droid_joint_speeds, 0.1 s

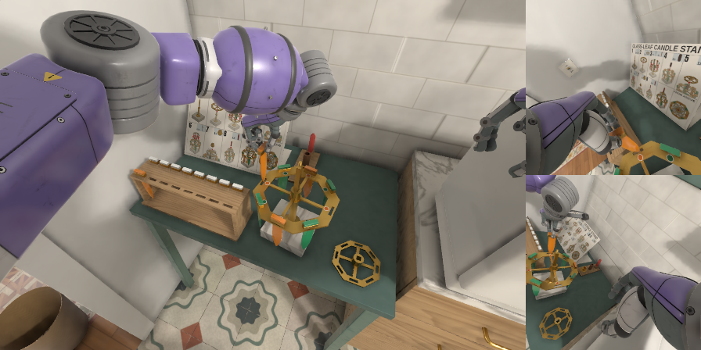R joints 62 68 -19 119 75 -89 23, 439 -300 1172, -1 0 -100, 97 25 -1, 41, tips 15 19 124, 24 75 125, 6 75 125, -10 40 66. L joints 111 7 -110 66 73 -97 129, 579 79 1036, 2 -1 -100, -34 -94 0, 7, tips 15 -34 124, 23 -56 126, 6 -57 125, -10 -43 56. Torso joints 504. Base. Camera 123 12 1401, 70 10 -71, 14 -99 0

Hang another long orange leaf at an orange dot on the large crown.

[0.01, -0.01, -0.01, 0.00, 0.00, 0.00, 0.00, 0.57, 0.000, 0.000, 0.000, 0.000, 0.000, 0.000, 0.000, 0.000, 0.000, 0.000, 0.000, 0.000, -0.06, -0.01, -0.02, -0.03, -0.04, 0.04, 0.02, 1.00, 0.000, 0.000, 0.000, 0.000, 0.000, 0.000, 0.000, 0.000, 0.000, 0.000, 0.000, 0.000, 0.000, 0.000, 0.000, 0.00]
